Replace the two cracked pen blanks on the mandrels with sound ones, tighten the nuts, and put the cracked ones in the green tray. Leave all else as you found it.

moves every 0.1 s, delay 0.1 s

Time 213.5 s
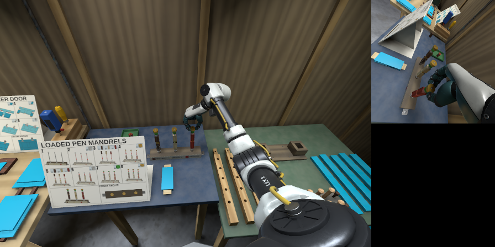C542 R511640392501600500404501528016t514530624i524562626m506561625r491540560l479540554e552609313 E467541

R499498498501554501500
R499498498500556500500
R499499498500557500500t503513496r500501499l500501499
R499498498500557499500
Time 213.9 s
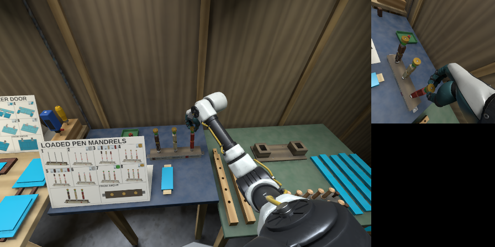C542 R511640392500600499456500590016t514530624i524562626m506561625r490541558l478541552e547621301 E467541

R499498498500558499500
R499498498500557499500t504513496r500501499l500500499
R499498498500557499500
R499498498500557499500
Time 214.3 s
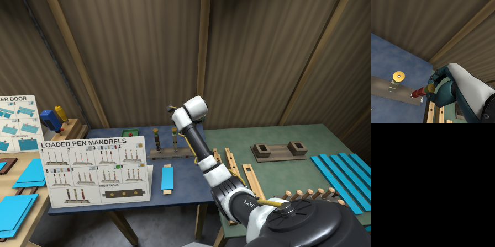C542 R511641392499600500523500597016t514530624i524562626m506561625r490542557l478542551e532624299 E467541

R499498498500557499500
R499498498500557499500
R498498498499555499500
R498498499499553499500
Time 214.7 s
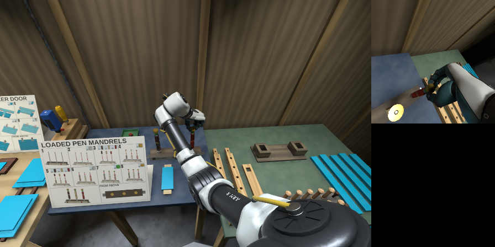C542 R511641392499600501584500554016t515530624i524562626m506560625r490542556l478542551e515616305 E467541

R499497498499544499500
R499497498500525500500
R499497498500509500500
hold
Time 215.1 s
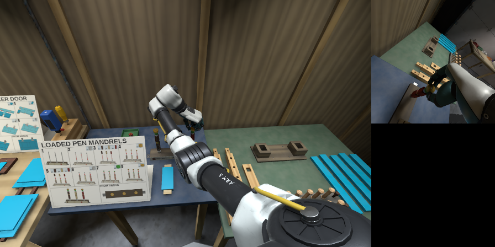C542 R511641392500600500600500499016t514530624i524561626m506560625r490542556l478542551e507601315 E467541

hold
hold
Rt502514496m500494498r500501499
R498497499
hold
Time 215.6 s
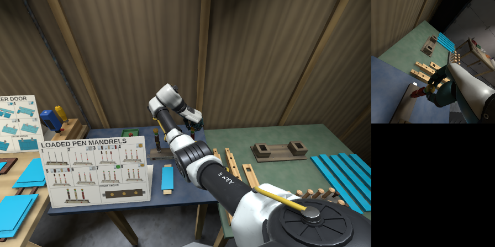C542 R511641392500600500600500498016t515530624i524562626m506560625r490543556l478542551e507601315 E467541

hold
R499497499500495500500t502511497i499492497m500495498
R499498499500486500500t501505499i499497499m500498499
R499498499500471500500t500499500i500501500m500501500
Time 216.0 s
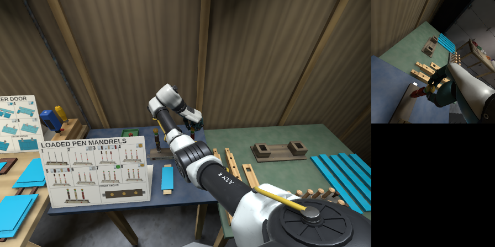C542 R511640392500600500600500502017t514530624i524562626m506561625r490543556l478542551e507601315 E467541

R499498499500457500500t500497500i500503500m500503500
R499498499500448500500t500495500i500504500m500504500
R500498498501446500500t500495500i500506499m500506499r500499504l500499503
R500498498501445500500t500498500i500504499m500505499
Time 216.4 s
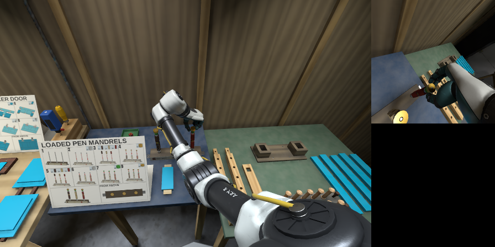C542 R511640392500600499582500557025t514526624i524566626m506566626r490543556l478541551e513614307 E467541

R501498498500445500500i500501500m500503500r500498506l501498506
R501498499500445500500t501501500m500500501r500499504
R500499499500445500500m500499500r500500504l500500503
R500499498500445500500r500500502l500500502
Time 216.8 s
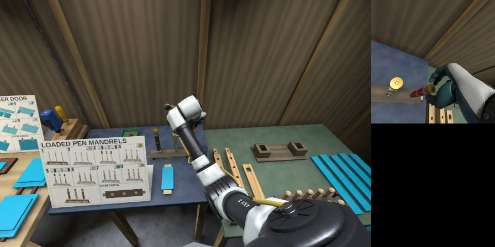C542 R511640392501600500521500598029t515525624i524569626m506569626r490541562l479539557e529623300 E467541

R500498498500445501500r500500502
R500498498500445501500r500500502
R500498499500445501500r500500502l501500501
R500498499499445501500r500499501
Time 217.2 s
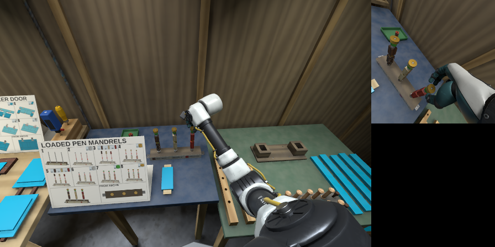C542 R510641392501600500440500580028t515525624i524568626m506568625r490541565l479539559e552619303 E467541

R500497499499446501500
R500498499499446501500
R500498499500447501500
R500498499500453500500
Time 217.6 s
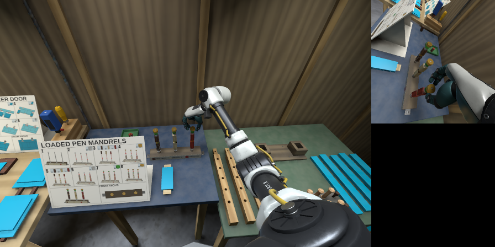C542 R510641392501600500404501528028t515525624i524568626m506568625r490540566l479539559e553611311 E467541

R500497499500458500500
R499497498499463500500
R499497498500474500500
R499497497
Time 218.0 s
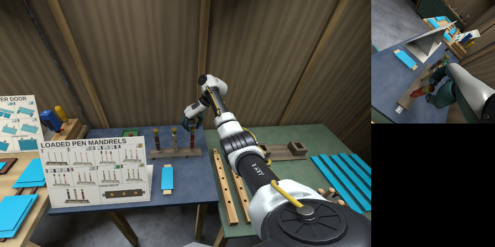C542 R510640392500600500404500473028t515525624i524568626m506568625r490540566l479539559e540598322 E467541

hold
R501498497500500500500
hold
hold
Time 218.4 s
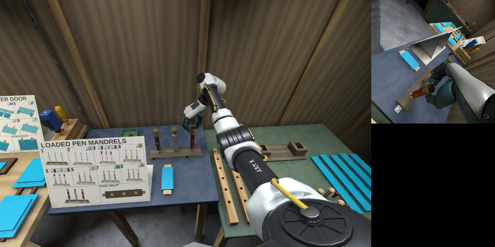C542 R511640392500600500405500468028t515525624i524568626m506568625r490540566l479539559e537595324 E467541

Rt500504500i500494499m500496500
Ri500494499
Rt500504500i500495500m500496500
Rt500499500i500496500m500496500
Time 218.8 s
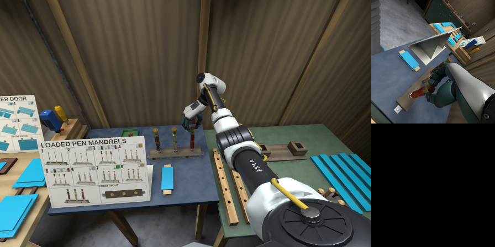C542 R510640392500600500405500468021t515528624i524563625m506565625r490540566l479539559e537595324 E467541

Ri500501500m500496500
R500498498m500496500
Rm500495500
Rt500502500i500499500m500499500
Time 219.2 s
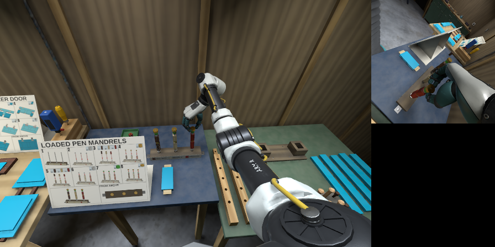C542 R511640392500600500405500468021t515527624i524564625m506561625r490540566l479539559e537595324 E467541

Rt500507499i499496500m500498499r500500499l500500499
Rr500500497l500500497
R500498498500505500500i499497499m500497498
R500498498500518499500t501507498i500496498r500500497l500500497
R500498498500530499500t501508498m500496498r500500497
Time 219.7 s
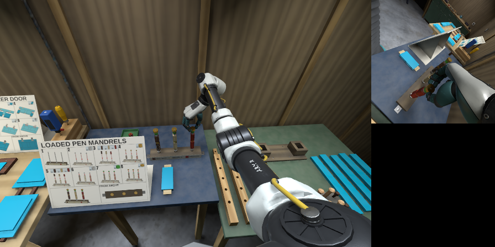C542 R511640392500600500405500470018t515529624i523563626m506560625r491540563l479539557e538595324 E467541

R501498497500538500500t501509498i499496499l501501498
R500498497500545501500t502510498i499495499m500495498r500500497l501501498
R500498497501550501500t503511497i499494499l500501498
R499498497501553500500i499493498m500494497r500501497l500500498
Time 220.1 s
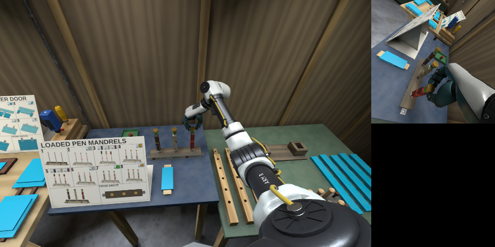C542 R511640392501600500402501517017t514530624i524563625m506561625r491540560l479540554e550607314 E467541

R499498498500554500500t504511497l500501498
R498499498500556501500m499493497r499501498
R498498498501556500500
R498498498501557500500
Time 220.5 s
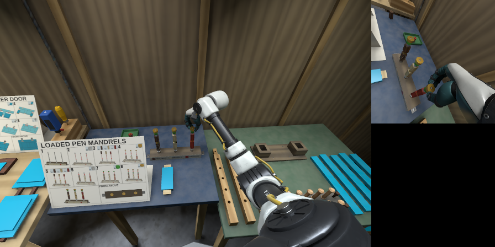C542 R511641392500600499439501579016t514530624i524562625m506560625r490541557l479541552e553618304 E467541

R498498498500557500500t504511497m500494498r500502499l500501499
R498498498500557500500
R498498498500557499500
R498498498499557499500
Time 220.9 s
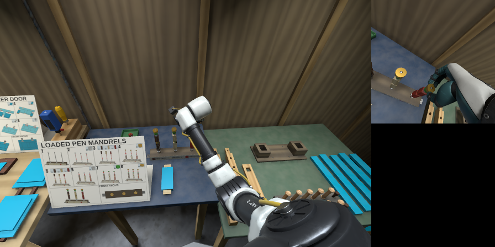C542 R511641392499600500511500599016t513530624i524562625m506561625r490542556l478542551e535624299 E467541

R498498499499558499500
R498498499499557499500
R498498499500556499500t507511497
R498498499500554499500
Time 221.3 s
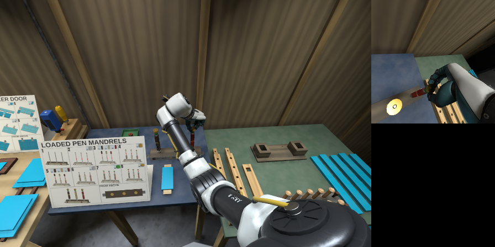C542 R511641392499600500583501556016t511530624i524561625m506561625r490543556l478542551e514614307 E467541

R498497499500551499500t509512497
R498497499499537499500
R499497499499520499500t511512497
Rt505509498i499496499
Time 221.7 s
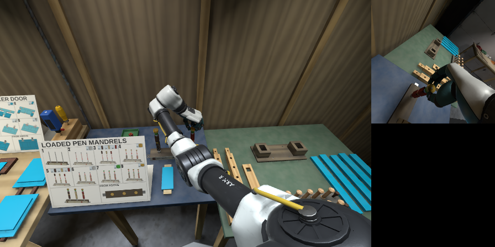C542 R511641393500600500600500503016t515530624i524561625m506562626r490543556l478542551e507602315 E467541

Rt505510497m500491496
Rt505511497i498495498
R499497497500499500500t503508498i499497499m500494498
R499497498500494500500t501502500i500499500m500498500
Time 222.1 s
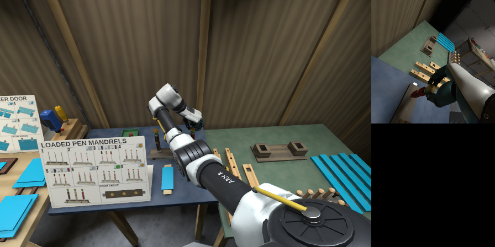C542 R511641392501600500600499498017t516530624i524561625m506562625r490543556l478542551e507600315 E467541

R499498498500486500500t500499500i500501500m500501500
R499498498500472501500t500497500i500503500m500503500
R499498498500461500500t500496500i500504500m500504500
R500498498501456500500t500497500
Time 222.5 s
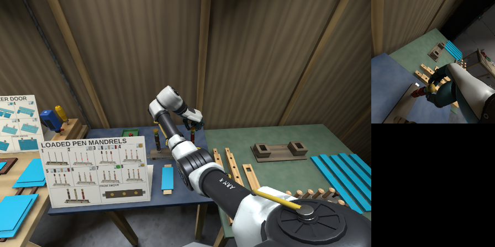C542 R511640392500600500597500524022t516528624i524564625m506565626r490543556l478542551e509606312 E467541

R500499499501455500500t500499500
R501499499500454500500i500502500m500502499r500500503l500498503
R500498499500458500500i499502500r500499504l500499503
R500498498500473500500r500498507l501498505
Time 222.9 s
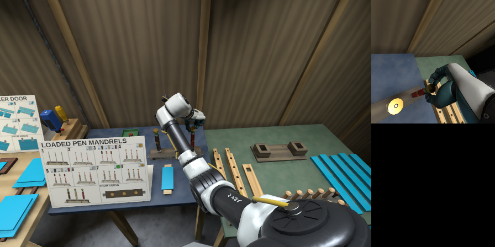C542 R511641392500600500565500576026t516526624i524567625m506568625r490542558l478541552e518619303 E467541

Rr500499504l500499503
Rr500501503l501498503
Rt499499500r500500502l501499503
hold
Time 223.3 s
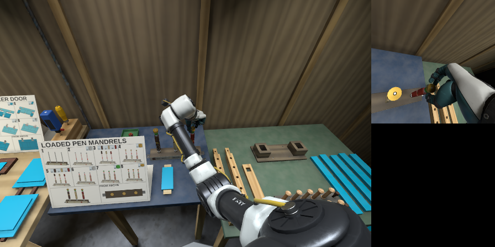C542 R511641392500600500552500586027t516526624i524568625m506569625r490542563l479539557e523622301 E467541

Rr500500502l500500502
Rr500500502
R502498498r500499501
Rr500499501
hold
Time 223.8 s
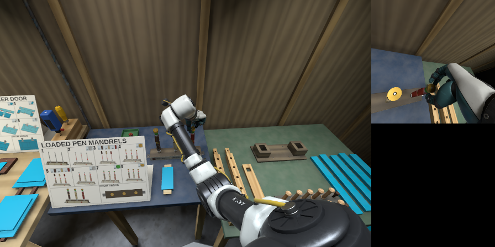C542 R511641392500600500552500585028t515525624i524568625m506569625r490541566l479539559e523622301 E467541

hold
R499499499t500504500i500496500m500495500
hold
Rt500504500i500495500m500495500
Rt500504500i500495500m500495500
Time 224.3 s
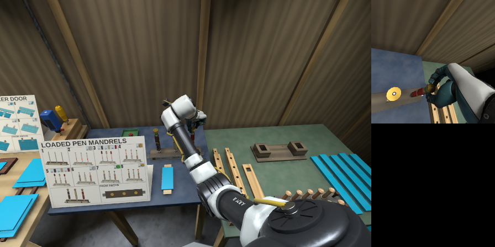C542 R511641392500600500552500585021t515528624i524564625m506564625r490540566l479539559e524622301 E467541

Rt500499500i500495500m500495500
Rt500503499i500499499m500499499
R500498498t501509498i499497499m500497498r500500498l500501498
Rt501515496i499495498m499495497r500500497l501500497
R500498498501503500500l501500497
R500498499501517500500t501514496i499492497m500493497r500500497l501501498
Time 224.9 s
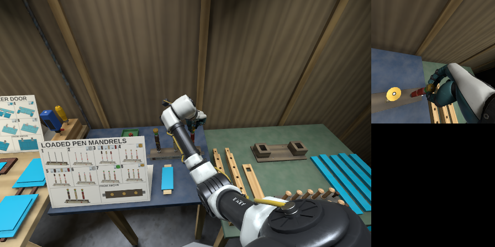C542 R511641392500600500552500585018t515530624i524562625m506563625r490540564l479539557e524622300 E467541

R500498499500533500500i499492498r500500497l500500498
R499498499500541500500m500495498l500500498
R500498499500543499500t504513496r500500497l500500498
R500498499500543499500
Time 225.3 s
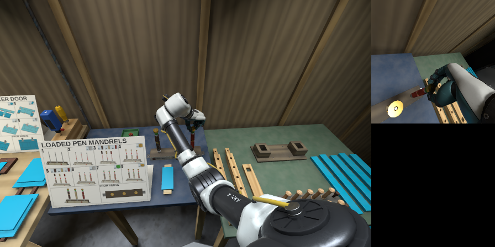C542 R511641392500600500579500562016t511531624i525561625m506561624r491540561l479539555e517617304 E467541

R500497499500539500500t508513497r500501497l500501498
R499497499500525500500
Rt512513497l500501498
Rt513513497i497493497m500496499r499501499l500501499
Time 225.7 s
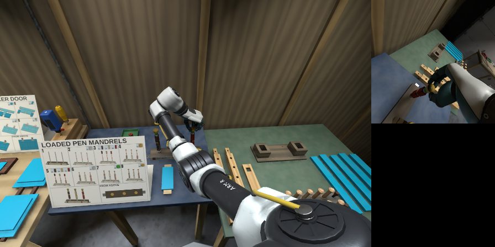C542 R511641392500600500599500517014t508532623i525561625m506560624r491541558l479540552e509607312 E467541

hold
hold
Rt507506499i499496499m500498499
Rt499500500i501499500m500501500r501500500
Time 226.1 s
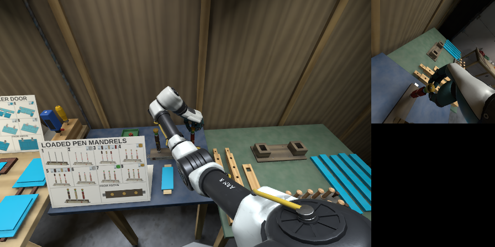C542 R511641392501600500599499515014t509532623i524562625m506560624r490542557l478541551e509606312 E467541

Rt500498500i501501500m500503500
Rt500496500i500504500m500505500
Rt504492500i500508500m500508500r500499502l500499502
R500498499t507492501i499507500m500509501l501498503
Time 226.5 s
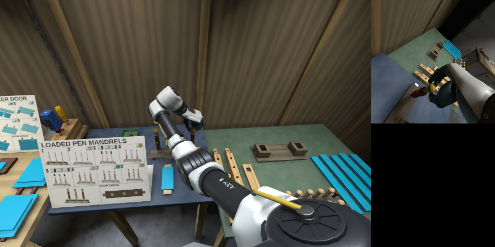C542 R511641392501600500599500515021t508528623i524565625m506564624r491542557l478541551e509606312 E467541

Rt506496501m500505501r499499506l500498505
Ri499501500l500500504
R500493498l500500502
R500485498t501501500r500500502l500500502
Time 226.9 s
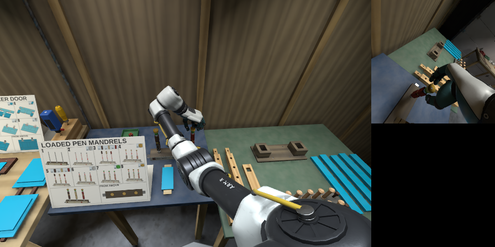C542 R511640392500600500599500515033t514523624i523571625m506570625r490540563l478540557e509606312 E467541

R495474499r500500502
R489468500r500500502l500500502
R478466501r500500502
R468468502l501500501
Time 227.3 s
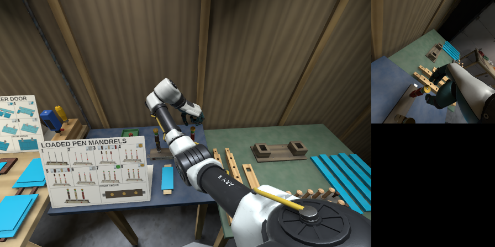C542 R509631393500600500599500515032t515523624i523571625m506570625r490540565l478539559e507603313 E467541

R461471503
R460475503
R466480503
R474485502
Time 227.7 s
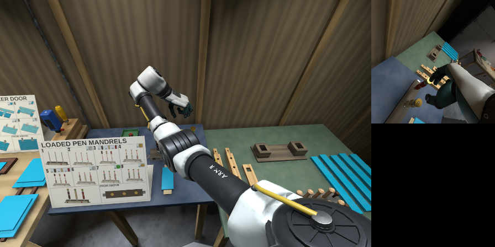C542 R494621394501600500599499515032t515523624i523571625m506570625r490540566l479539559e498590316 E467541

R485491500
R494495499
hold
hold
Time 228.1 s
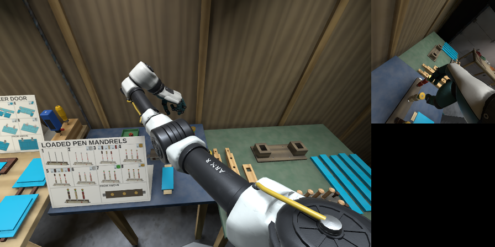C542 R489618395500600500599500515032t515523624i523571625m506570625r490540566l479539559e493582317 E467541

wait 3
R499498497
hold
R499498498
hold
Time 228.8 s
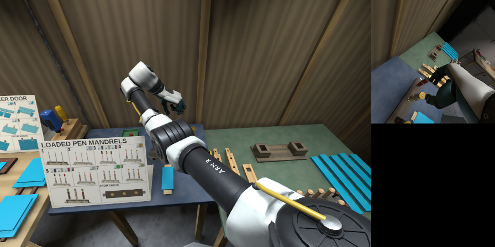C542 R488618395500600500599500515032t515523624i523571625m506570625r490540566l479539559e493582317 E467541

hold
hold
B503500502
B509502507
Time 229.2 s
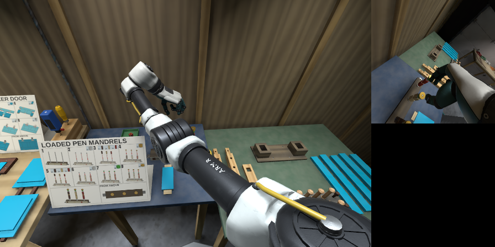C542 R488618395500600500599500515032t515523624i523571625m506570625r490540566l479539559e493582317 E467541

B519504515
B528505522
B535506527
B539508531
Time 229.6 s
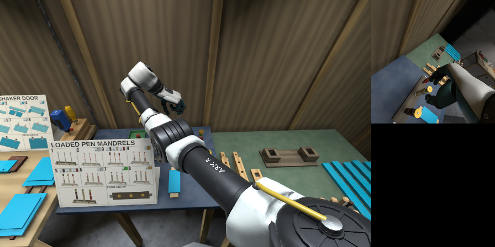C542 R488618396500600500599500515032t515523624i523571625m506570625r490540566l479539559e493581317 E467541

B541509532
B540508532
B537507530
B532506526
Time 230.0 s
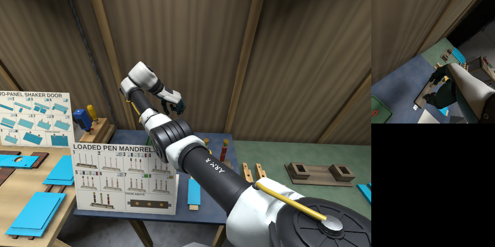C542 R488618395501600500599500515032t515523624i523571625m506570625r490540566l479539559e496581315 E467541

B524505520
B516503513
hold
hold
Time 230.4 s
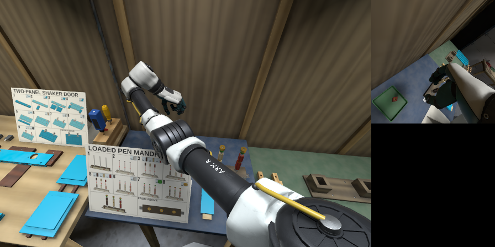C542 R489618394501600500599500515032t515523624i523571625m506570625r490540566l479539559e495582316 E467541

R502498496
hold
hold
hold
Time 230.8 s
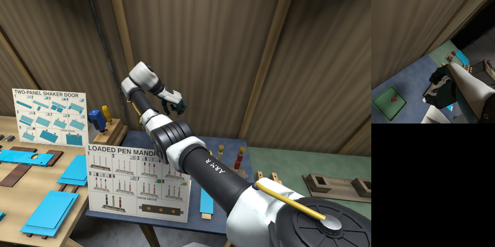C542 R488618395500600500599500515032t515523624i523571625m506570625r490540566l479539559e492582318 E467541

hold
hold
hold
hold
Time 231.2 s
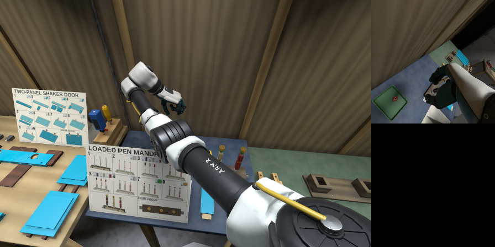C542 R488618395500600500599500515032t515523624i523571625m506570625r490540566l479539559e493582317 E467541

R500498498 E490502
E466505
E436509
E414512
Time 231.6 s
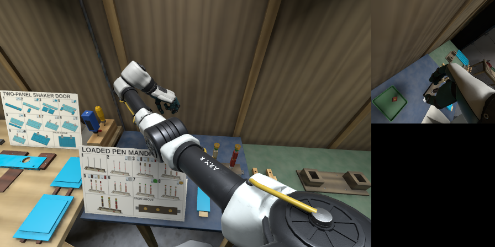C543 R470618393500600500597500526032t515523624i523571625m506570625r490540566l479539559e483581316 E461542

E413512
E435509
hold
hold
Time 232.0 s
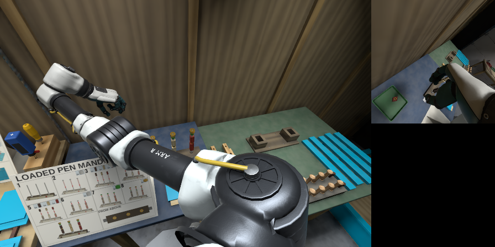C545 R423617378500600500585500552032t515523624i523571625m506570625r490540566l479539559e457580307 E444545

hold
hold
hold
hold
R507499497500493500500
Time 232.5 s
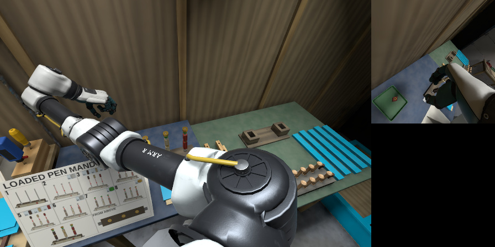C545 R418617375500600500584500555032t515523624i523571625m506570625r490540566l479539559e454580306 E442545

R514500496500486500500
R520502495500481500500
R520500496500480500500
R520501496500480500500
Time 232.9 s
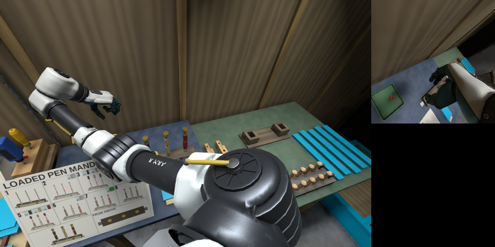C545 R423617374500600500572500570032t515523624i523571625m506570625r490540566l479539559e459592304 E442545

R520501496501480500500
R520501495501480500500
R519501495500480500500
R519501496500480500500
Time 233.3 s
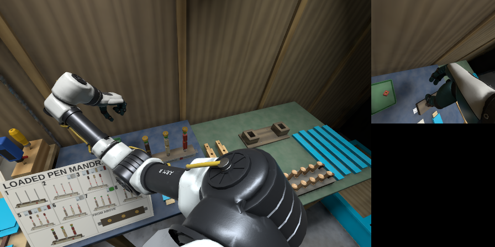C545 R432618373500600500547500588032t515523624i523571625m506570625r490540566l479539559e470609301 E442545

R519501496500480500500
R520501495500480500500
R520500495500480500500
R519500496500480500500
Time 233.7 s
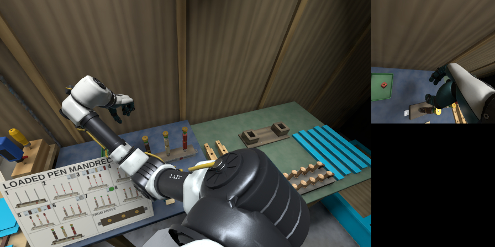C545 R438619372500600500524500597032t515523624i523571625m506570625r490540566l479539559e478615301 E442545

R519500496500480500500
R519501496500480500500
R520501495500480500500
R519501496500480500500
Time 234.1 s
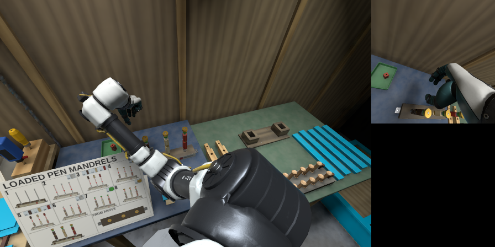C545 R446620371500600500496500600032t515523624i523571625m506570625r490540566l479539559e490621303 E442545

R519500496500480500500
R519500496500480500500
R518500495500482500500
R512500496500487500500
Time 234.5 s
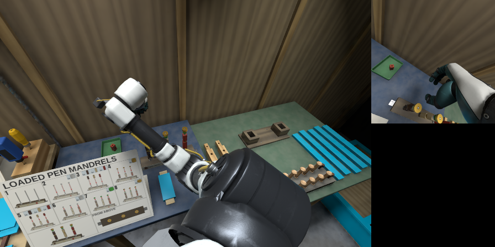C545 R453621369500600500469500595032t515523624i523571625m506570625r490540566l479539559e508623309 E442545

R505499497
hold
hold
hold
